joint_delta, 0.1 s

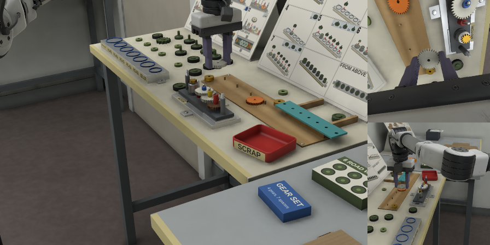R joints -66 97 87 99 82 91 41, 738 144 82, 0 -1 -100, -96 -28 1, 39. Torso joints 568. Camera 478 -1053 508, 13 89 -43, 98 -17 -6

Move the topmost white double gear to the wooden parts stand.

R504470536488538469512495
